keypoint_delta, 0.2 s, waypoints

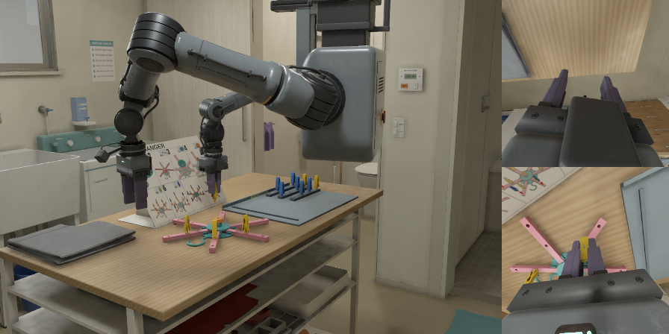R -137 430 1739, 0 100 0, 77 0 64, 14. L -302 335 1242, 1 100 0, 62 0 -78, 59. Base. Camera 542, 0 20 98, 100 1 0

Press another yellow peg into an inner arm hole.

R470504456512500507487500494 L500500500501500500501500500 B500500500
